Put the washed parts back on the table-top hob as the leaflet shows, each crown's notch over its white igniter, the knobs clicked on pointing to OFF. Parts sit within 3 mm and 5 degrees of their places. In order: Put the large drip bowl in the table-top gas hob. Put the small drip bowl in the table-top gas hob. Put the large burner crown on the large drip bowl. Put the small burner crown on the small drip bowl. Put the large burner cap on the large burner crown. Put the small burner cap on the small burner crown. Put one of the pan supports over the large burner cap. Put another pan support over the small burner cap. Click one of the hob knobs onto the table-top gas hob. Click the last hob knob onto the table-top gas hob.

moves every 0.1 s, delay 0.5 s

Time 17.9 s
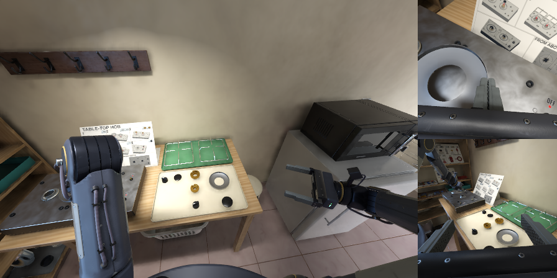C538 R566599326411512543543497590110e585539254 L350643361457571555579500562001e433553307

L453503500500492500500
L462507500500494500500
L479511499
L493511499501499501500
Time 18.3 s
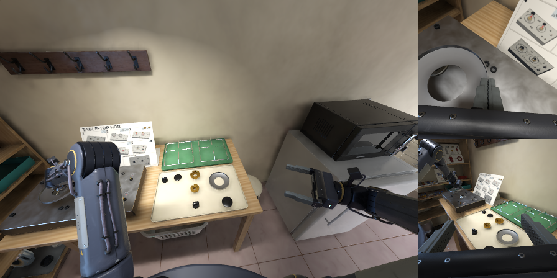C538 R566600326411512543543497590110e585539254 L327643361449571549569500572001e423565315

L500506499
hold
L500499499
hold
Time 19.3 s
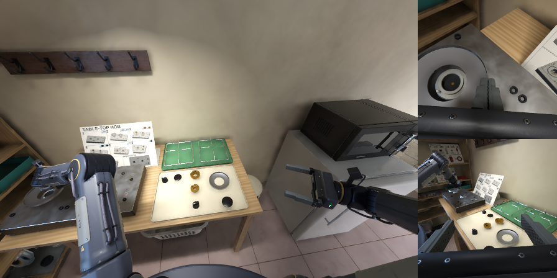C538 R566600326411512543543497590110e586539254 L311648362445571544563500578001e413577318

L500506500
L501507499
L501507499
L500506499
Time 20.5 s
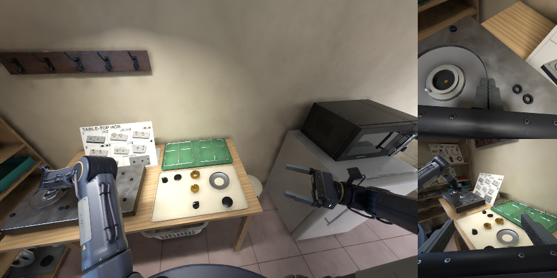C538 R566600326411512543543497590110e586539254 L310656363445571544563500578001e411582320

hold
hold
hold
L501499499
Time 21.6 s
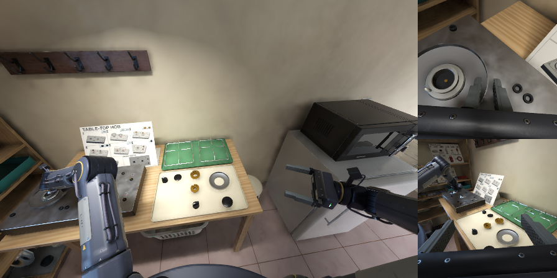C538 R566600326411512543543497590110e586539254 L310656363445571544563500578019e412581320

L526468502500504500500
L541477504500507500500e528468492
L553490505500509500500e530468490
L558500506500511500500e527469487
L560503506500511500500e524471485
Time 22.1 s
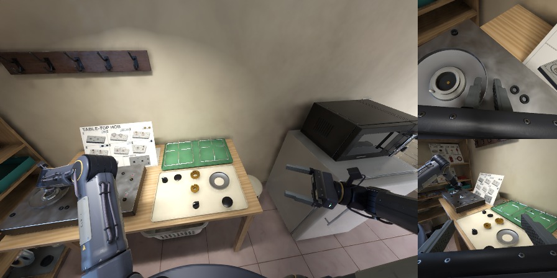C538 R566600326411512543543497590110e586539254 L312649363446571545564500577019e414577319

L558504505500510500500e522475485
L559505505500510500500e522479486
L559504505500511500500e523482487
L559504505500511500500e525486490
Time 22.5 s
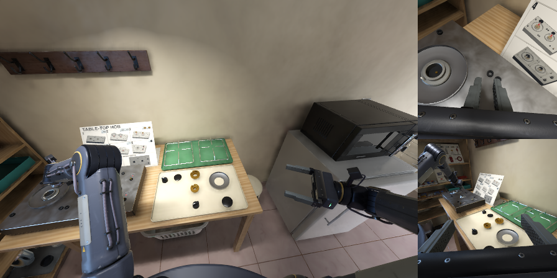C538 R566600326411512543543497590110e585539254 L332644365451571552573500569019e425563314

L558505505500511500500e527490493
L559505505500511499503e529492494
L558504505499511499500e531494495
L558504505500510500500e532496495
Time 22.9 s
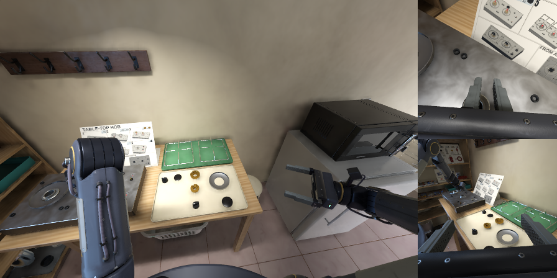C538 R566600326411512543543497590110e585540254 L357645367459570558582500557019e435554308

L560505505500511500500e534498495
L560505505500511500500e533499494
L558504505500511500500e532500494
L559504505500511500500e533501493
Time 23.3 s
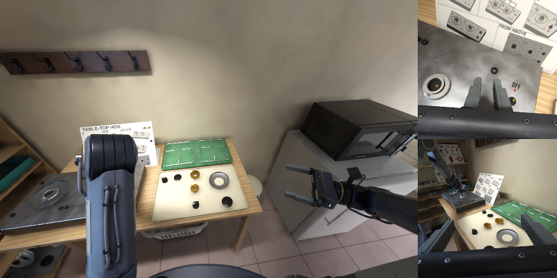C538 R566600326411512543543497590110e585539254 L381647370469571564590500544019e447550305

L559504505500511499500e533502491
L559504504500510499500e531503490
L558504504500510500500
L557504504500511500500
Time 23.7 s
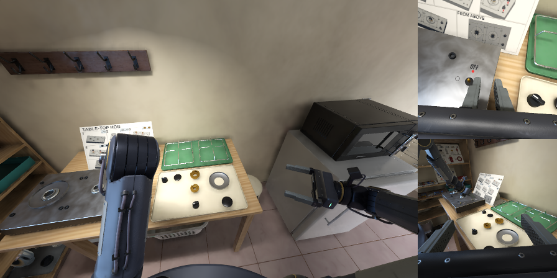C538 R566599326411512543543497590110e585539254 L406649372479570568596501529022e461549303

L558504505500511500500
L559504505500511499500
L560504504500511499500
L557504503500510500500
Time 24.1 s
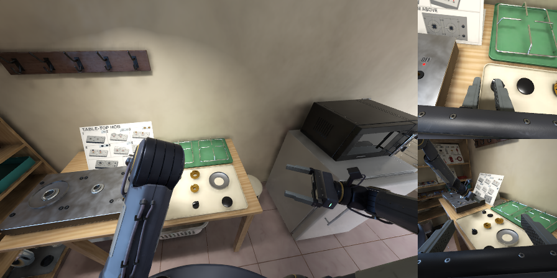C538 R566600326411512543543497590110e585540254 L428651373488571570599500517022e472550300

L559504504500511500500
L558504504500511500503
L557504504500511499500
L556504503501510499500
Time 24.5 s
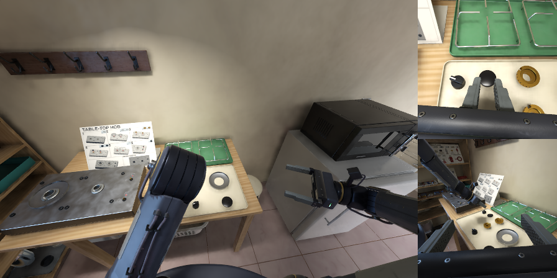C538 R566600326411512543543497590110e585539254 L456653376501571571600500499022e485552293

L550505503501509500500
L542507502500508500500
L526509501
L512510500500502499500
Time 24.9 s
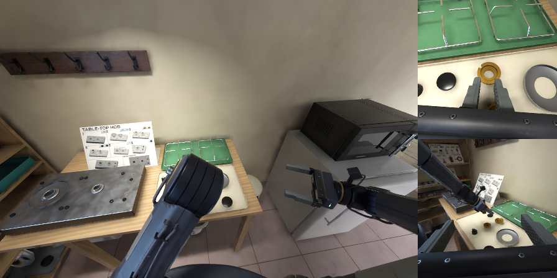C538 R566600326411512543543497590110e585539254 L480655378511571570599500484025e492554289

L503507499
L500502500500501500500
Le503502499
L499499499
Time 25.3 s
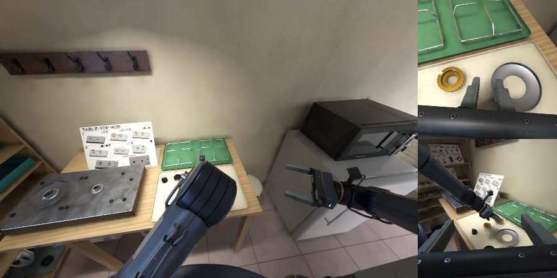C538 R566600326411512543543497590110e585539254 L498658379518571568596500474025e497558288

hold
L499500500
L499505504
L501512509
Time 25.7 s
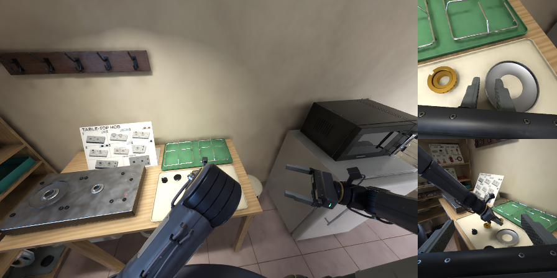C538 R566600326411512543543497590110e585539254 L499660379519571568596500473025e500560288

L502521512
L502526513
L501523508
L499516503
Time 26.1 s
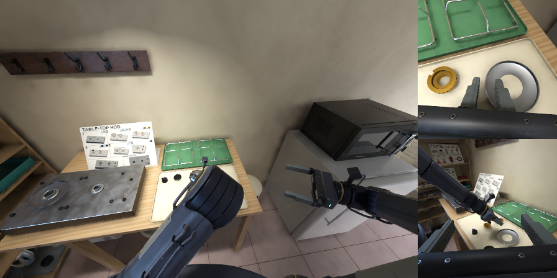C538 R566600326411512543543497590110e585539254 L499661380519571568596500473025e500561289

L499507499
hold
hold
L499499499500500500475
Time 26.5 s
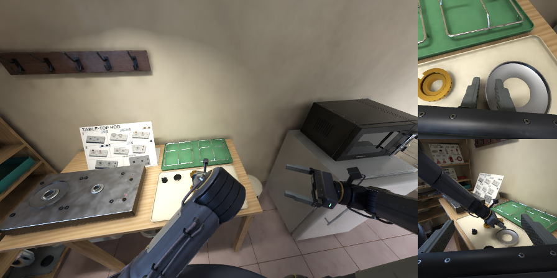C538 R566600326411512543543497590110e585539254 L500670384519571568596500473025e504571295

hold
hold
hold
hold
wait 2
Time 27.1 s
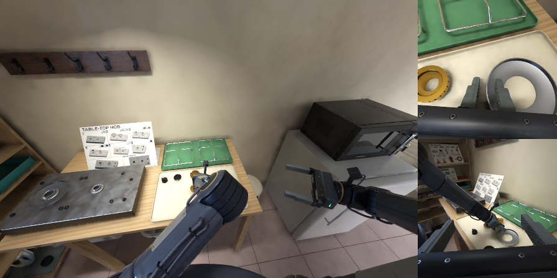C538 R566600326411512543543497590110e585539254 L500672384519571568596500473025e506573295

hold
hold
hold
L499500499
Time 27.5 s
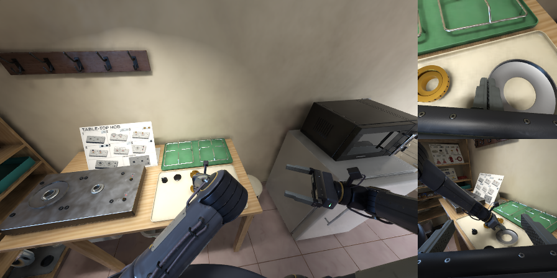C538 R566600326411512543543497590110e585539254 L500672384519571568596500473001e506573295

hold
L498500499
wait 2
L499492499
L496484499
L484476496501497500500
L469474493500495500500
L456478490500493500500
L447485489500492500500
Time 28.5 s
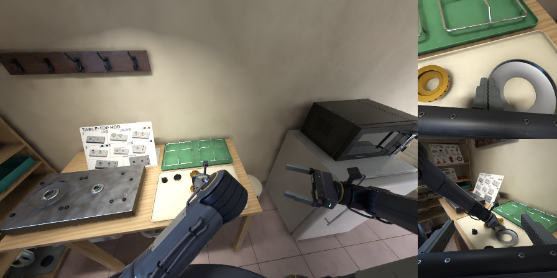C538 R566600326411512543543497590110e585539254 L499672384519571568596500473001e505572295

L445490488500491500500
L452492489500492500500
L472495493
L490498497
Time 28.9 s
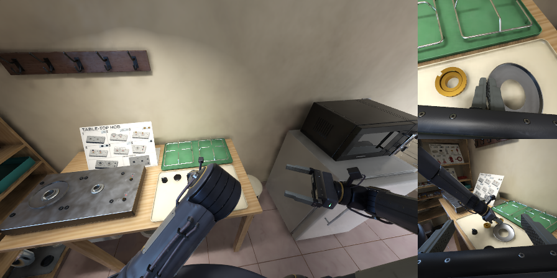C538 R566600326411512543543497590110e585539254 L488662382515571569598500479000e498562293

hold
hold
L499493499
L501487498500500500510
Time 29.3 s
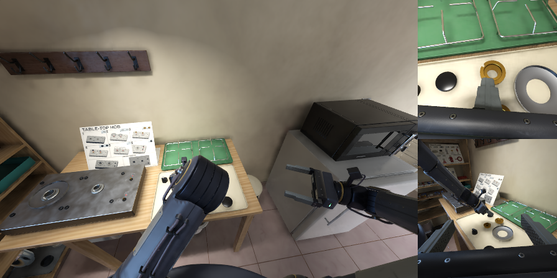C538 R566600326411512543543497590110e585539254 L471659378508571570599500489000e494559294

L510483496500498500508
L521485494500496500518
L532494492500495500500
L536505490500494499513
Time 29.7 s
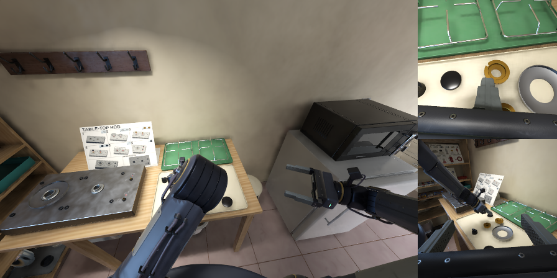C538 R566600326411512543543497590110e585539254 L470658378508571570599501489000e493558294

L532512491500494500500
L526514493500496500500
L515512495e523518492
L505510497500499499500
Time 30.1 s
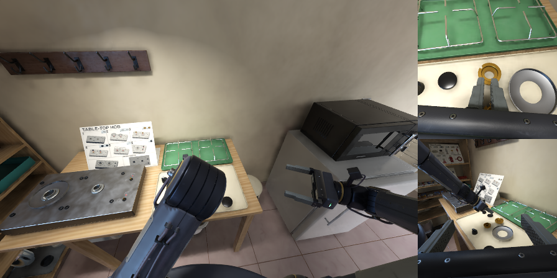C538 R566600326411512543543497590110e585539254 L478653376505571571600500493006e494553286

L500505499
L499502500
hold
hold
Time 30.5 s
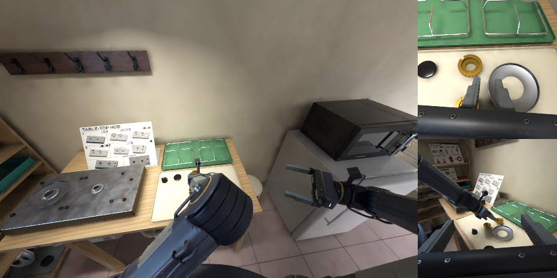C538 R566600326411512543543497590110e585539254 L489659373501571570600500499023e505560280

L499505504
L499512509
L498521513
L498526514
L498523509
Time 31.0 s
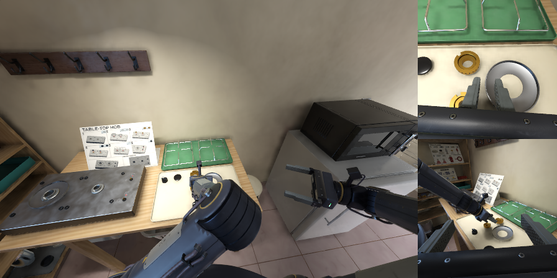C538 R566600326411512543543497590110e585539254 L489660373501571570600500500023e506562281

L499516503
L499507499501500500500e509514499
Le506508497
hold
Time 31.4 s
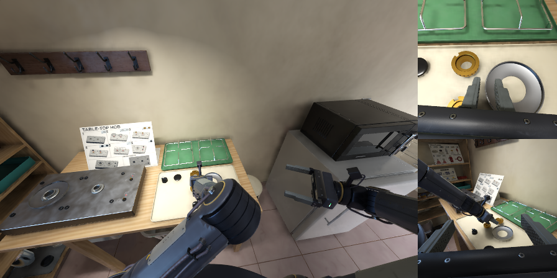C538 R566600326411512543543497590110e585539254 L489667378500571570600500500023e510571287

L499499499500500500477
hold
hold
hold
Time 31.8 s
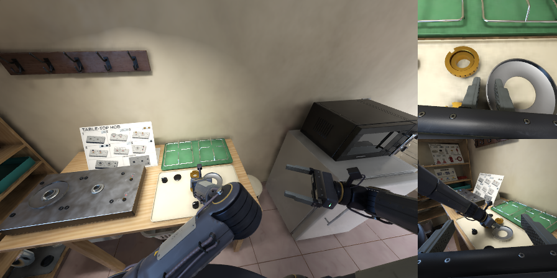C538 R566600326411512543543497590110e585539254 L489673379500571571600500500023e513577288

hold
hold
hold
hold
L499491500
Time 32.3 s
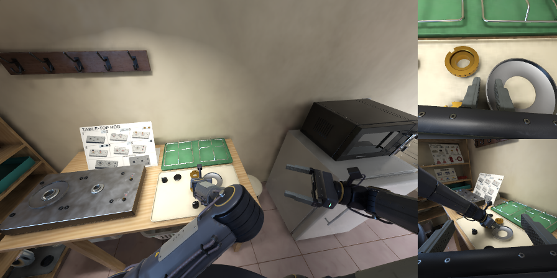C538 R566599326411512543543497590110e585539254 L489672379500571571600500499017e513576287

L498481500
L495467498
L489459496500499500500
L473461494500496500500
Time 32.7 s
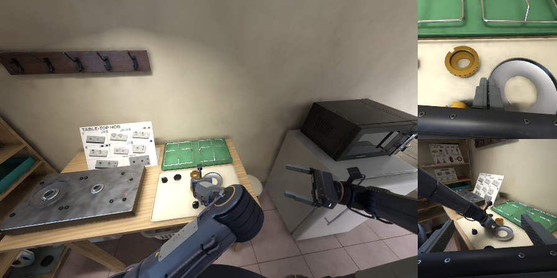C538 R566599326411512543543497590110e585539254 L489672379500571571600500499002e513577287

L458470492500495500500
L447482489500494500500
L444490488500493500500
L442495487500492500500
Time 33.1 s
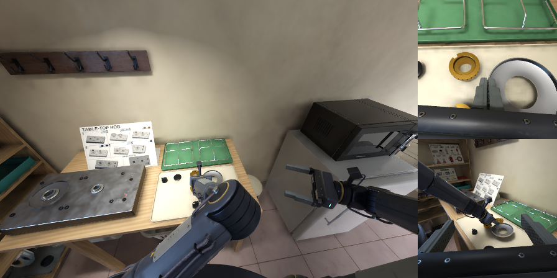C538 R566599326411512543543497590110e585539254 L488663379500571571600500500002e505564285

L444495488500493500500
L442495487500493500500
L442495487500493500500
L443496487500493500500
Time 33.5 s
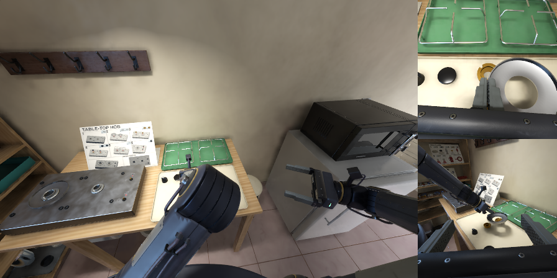C538 R566599326411512543543497590110e585539254 L470653376495571570600500507002e495554286

L444496488500493500500e479498517
L444496488501493500500e477498517
L443496488501493500500e472497516
L442495487500492500500e467496514
